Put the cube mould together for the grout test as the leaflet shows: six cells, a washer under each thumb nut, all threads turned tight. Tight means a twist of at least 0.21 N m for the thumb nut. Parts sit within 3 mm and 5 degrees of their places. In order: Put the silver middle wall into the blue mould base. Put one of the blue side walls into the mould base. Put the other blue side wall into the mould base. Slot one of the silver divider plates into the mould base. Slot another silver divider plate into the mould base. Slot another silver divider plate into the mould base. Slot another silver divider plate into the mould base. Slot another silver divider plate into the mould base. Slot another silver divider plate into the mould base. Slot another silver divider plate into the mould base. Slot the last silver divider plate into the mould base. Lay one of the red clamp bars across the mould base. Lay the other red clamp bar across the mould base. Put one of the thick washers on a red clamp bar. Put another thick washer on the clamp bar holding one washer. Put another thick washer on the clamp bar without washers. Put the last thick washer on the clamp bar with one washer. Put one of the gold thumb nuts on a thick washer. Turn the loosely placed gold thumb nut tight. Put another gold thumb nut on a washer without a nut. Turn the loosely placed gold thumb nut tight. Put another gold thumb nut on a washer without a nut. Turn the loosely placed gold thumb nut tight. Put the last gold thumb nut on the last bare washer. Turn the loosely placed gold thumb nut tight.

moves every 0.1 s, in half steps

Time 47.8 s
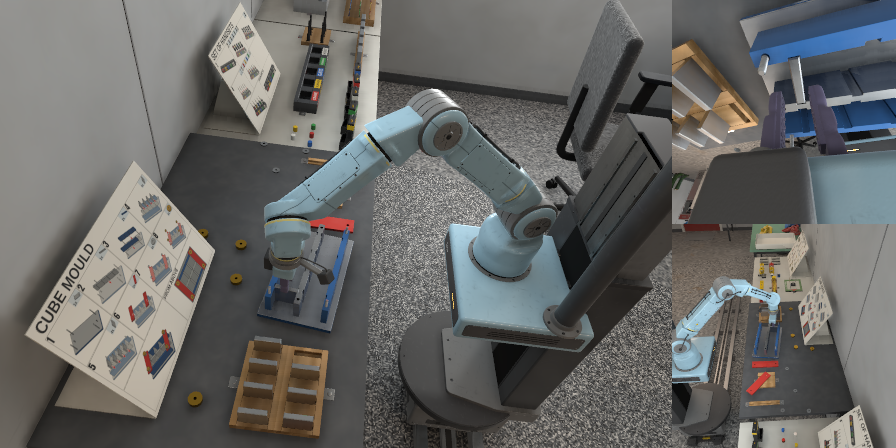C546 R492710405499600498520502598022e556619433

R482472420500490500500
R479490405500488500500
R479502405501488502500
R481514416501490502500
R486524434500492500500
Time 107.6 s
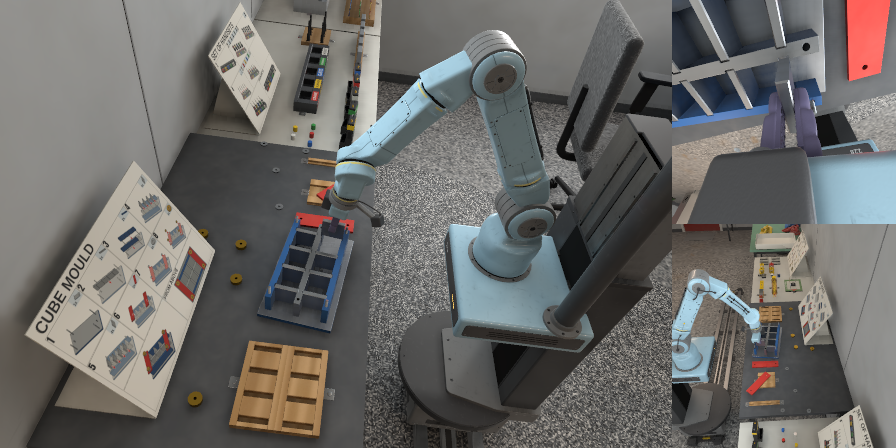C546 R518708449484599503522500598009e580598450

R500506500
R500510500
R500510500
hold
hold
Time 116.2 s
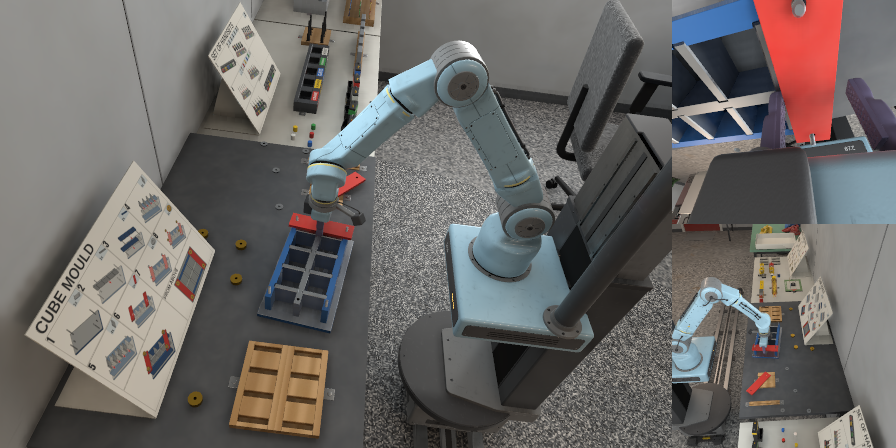C546 R511714452499600500521500598055e568606456

R507468514500492500500
R514476534500484500500
R521488563500470500500
R528498583500456500500
R533506594500448500500
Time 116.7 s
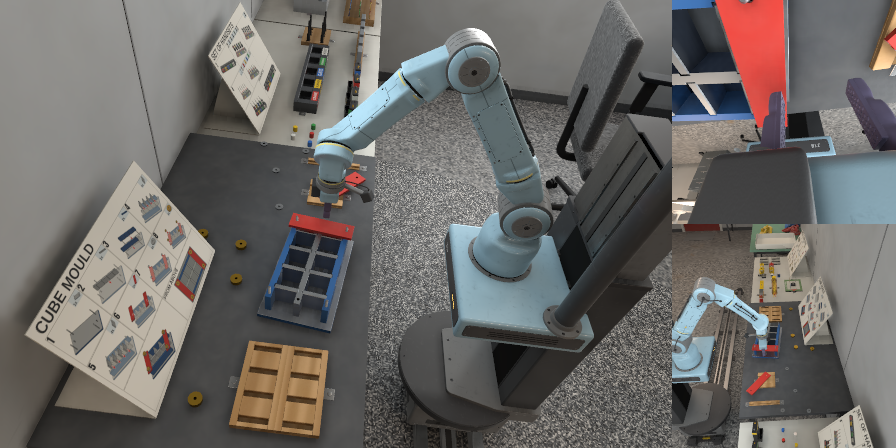C546 R515709464499600501498499600055e574602464

R535508594500448500500
R534508596500448500500
R535510597500446500500
R534514596500446500500
R534518593501450502500
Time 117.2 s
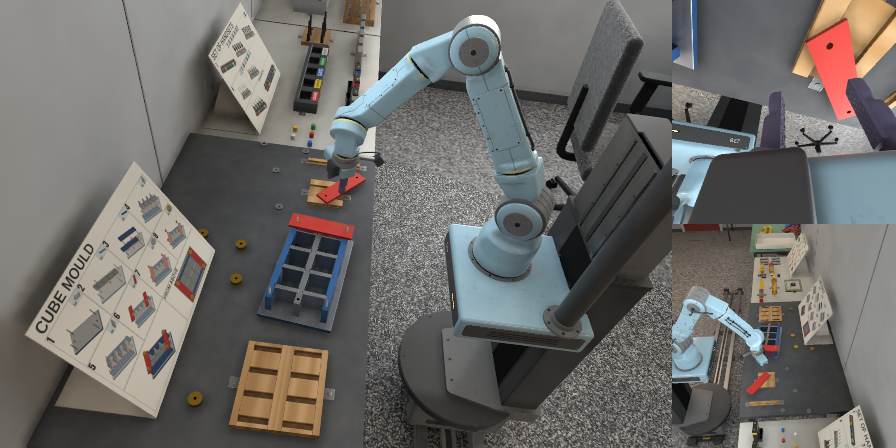C546 R525712490499600500450499586055e580602481

R530528583503458501500
R527538571502466499500
R514542546500480500500
R506540520
R502524503
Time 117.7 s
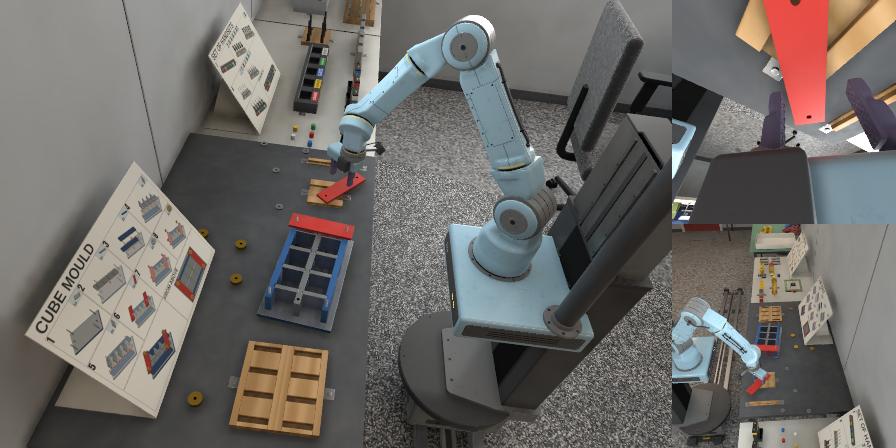C546 R531722506499600500429499571055e580608494

R500508500
R500500500
hold
R500502500
R502510499
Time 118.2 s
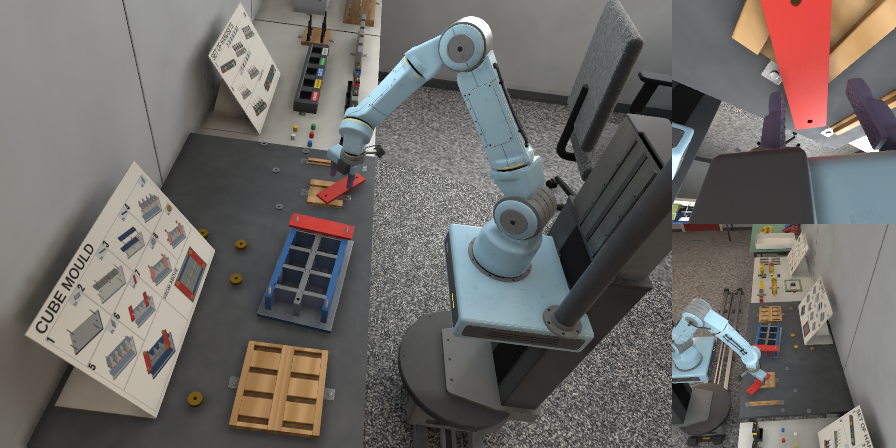C546 R531723506498600500430499571055e579608494

R502518496501500497500
R502522496499500496500
R502522499499500498492
R499516503
R497506502
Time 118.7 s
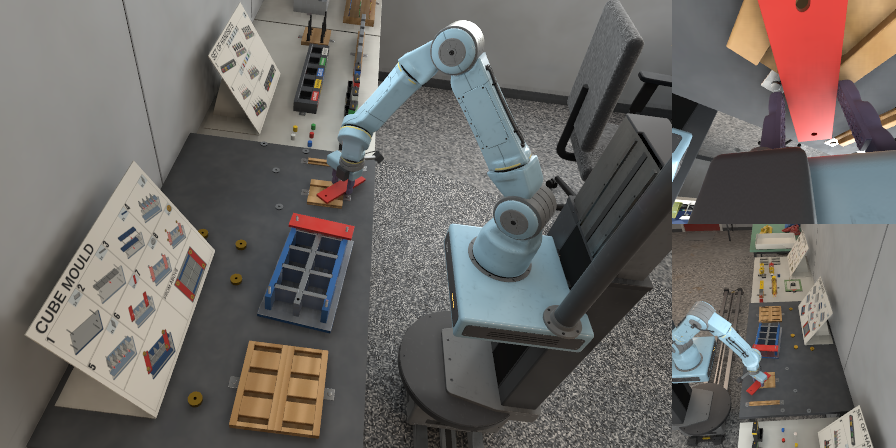C546 R531728505500600500430500571047e576611495

hold
hold
R500500500500500500460
R500500500500500500460
R500500500500500500460
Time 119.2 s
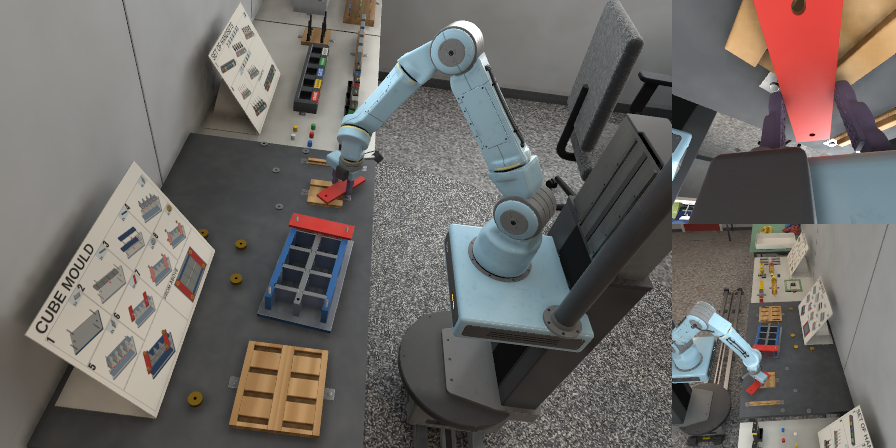C546 R531728506500600500430500571044e576611495

R500500500500500500490
R500500500500500500490
R500500500500500500490
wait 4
R499480496
R498456489
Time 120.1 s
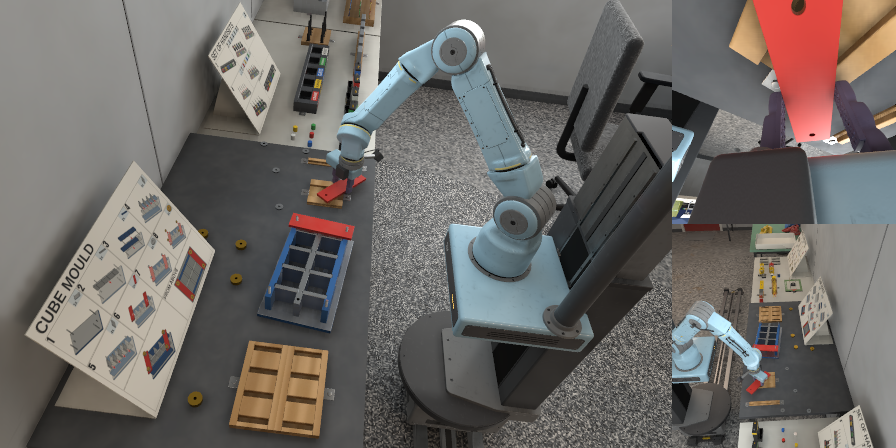C546 R530726505500600500430500571043e577611495

R491432472500502500500
R486418451500506500500
R480424429501512502500
R476442415501518502500
R471464404500524500500
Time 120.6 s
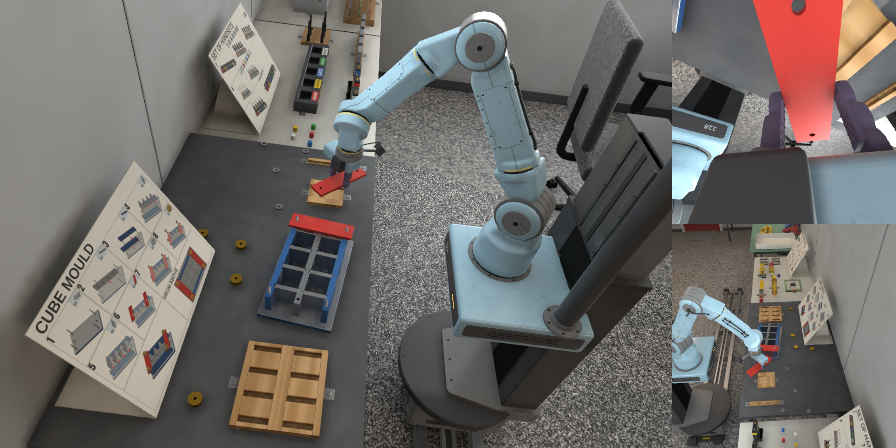C546 R526708488500600500438500579043e583601482

R472480398500528500500
R472488395500528500500
R471490397500528500500
R471490397500528500500
R471490397500528500500
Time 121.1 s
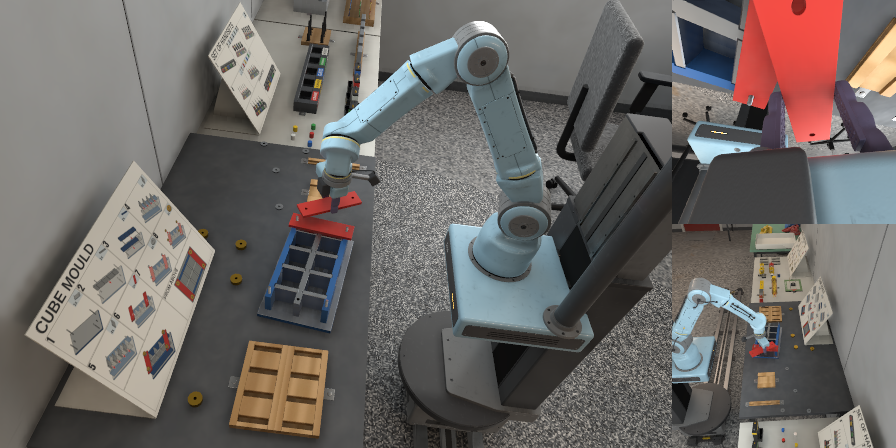C546 R518705459500600500462500592043e578600466

R472492395500528500500
R471492397503528501500
R472492398503526501500
R473490397500528500500
R472490395500528500500
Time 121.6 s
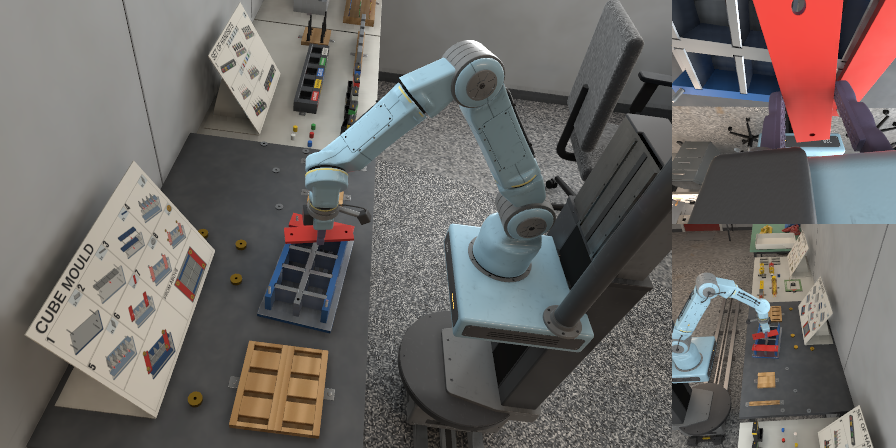C546 R510703431500600500488500599043e572603451

R471492397501528502500
R471492397501528502500
R472492395500528500500e476528446
R471496401500526500500
R473502412500524500500
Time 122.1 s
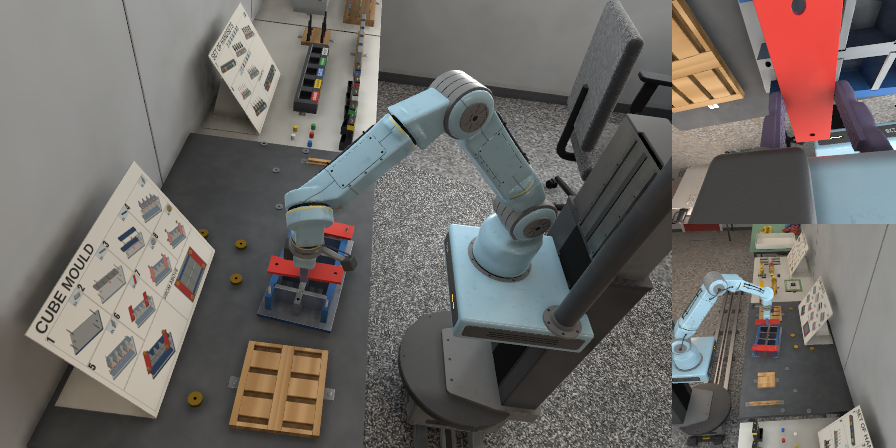C546 R502702404500600501514499599043e565610435

R478514435499516503500
R484522465499508503500
R490520490
R496512498
R502506499
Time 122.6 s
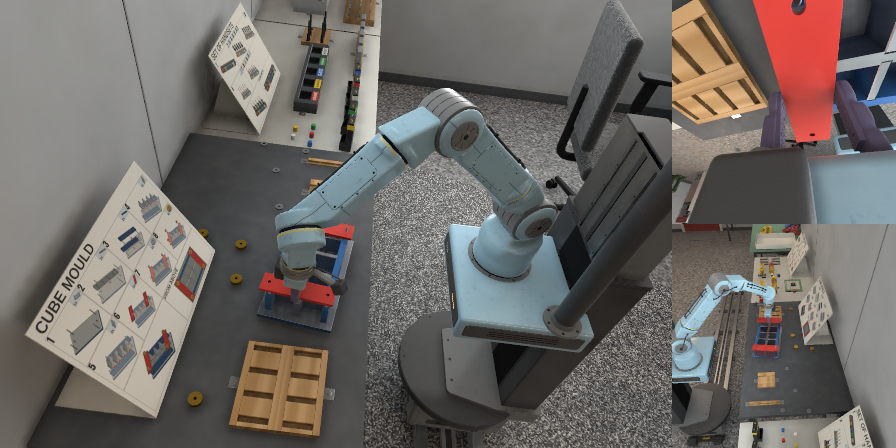C546 R498707396499600500520500598043e561615429

R501504502
R501500502
R501498502502502499500
hold
hold
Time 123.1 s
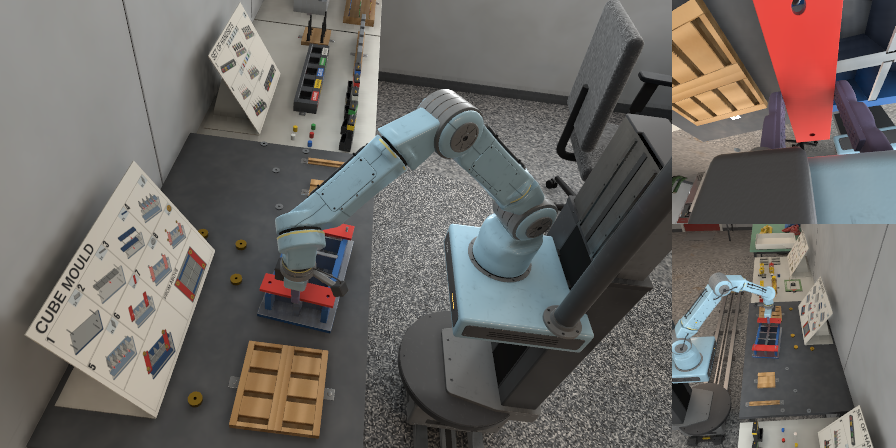C546 R499708396499600500521500598043e561616428

R500500500502498499500
R500504500
R500508500502498499500
R500508500
R500510500
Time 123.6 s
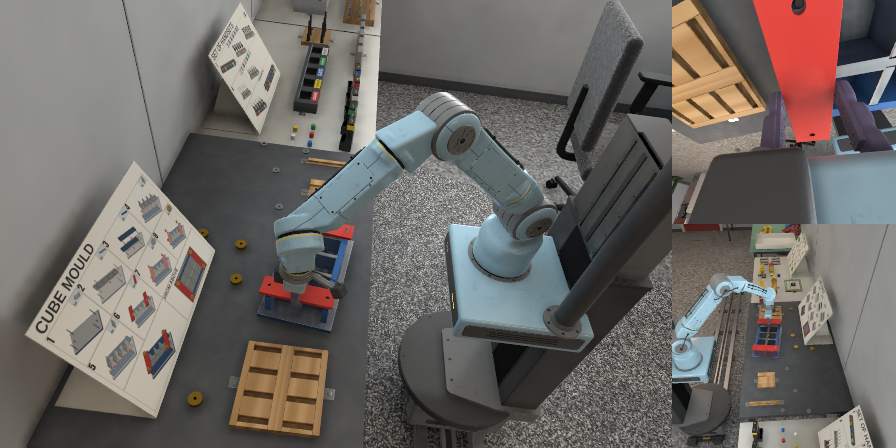C546 R498710396500600501520499598043e560617428

R501514502
R501516502
R500516500
R499512498
R499508498
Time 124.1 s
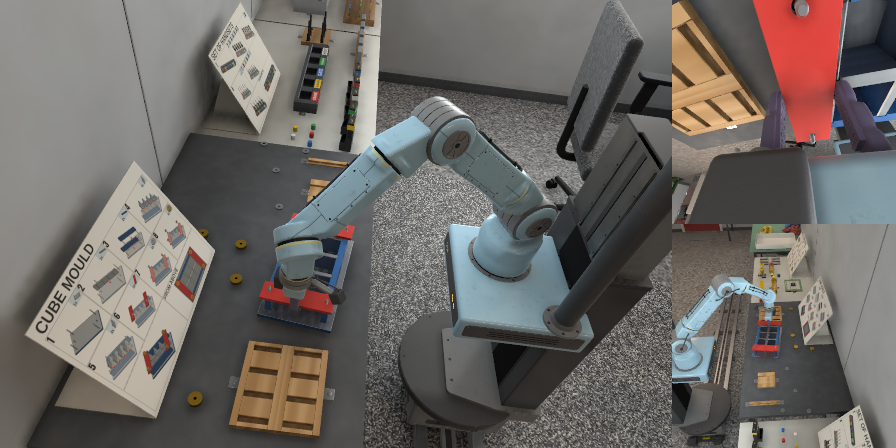C546 R498715396500600501520499598043e558619427

R499504498
R501504497500500500511
hold
hold
hold
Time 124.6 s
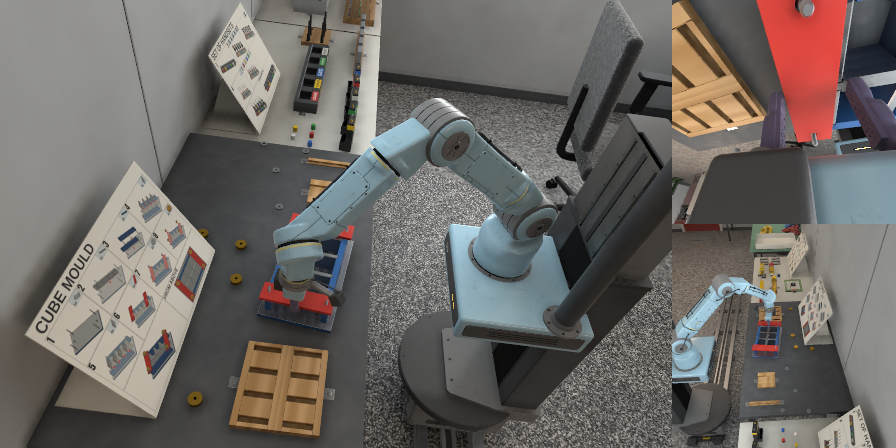C546 R498715396500600501520499598055e558620427

hold
R501500502
R502500503
hold
hold
R498484501
